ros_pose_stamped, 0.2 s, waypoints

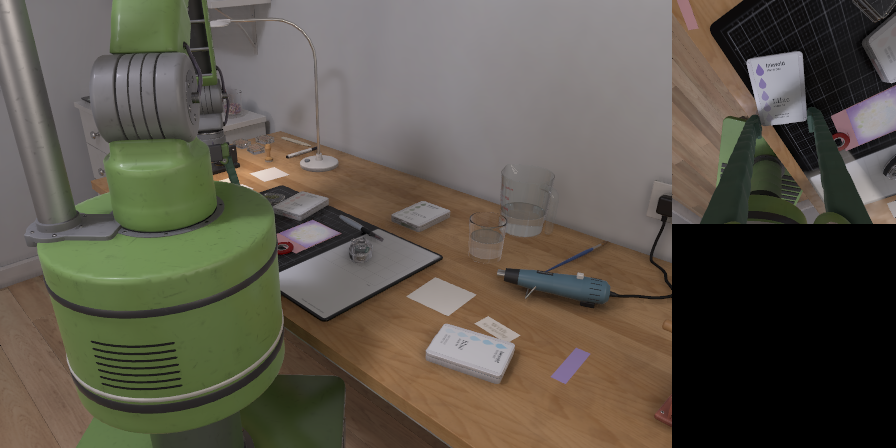R 462 31 780, -10 -5 -99, 41 -91 0, 95. Camera -719 -315 1385, 90 6 -44, 6 -100 -2
pose: {position: {x: 0.4616, y: 0.0306, z: 0.7800}, orientation: {x: 0.976, y: 0.209, z: -0.053, w: 0.012}}
gripper: {position: 0.0947}

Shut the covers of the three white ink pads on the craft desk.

pose: {position: {x: 0.4616, y: 0.0306, z: 0.7750}, orientation: {x: 0.977, y: 0.209, z: -0.052, w: 0.012}}
gripper: {position: 0.0926}
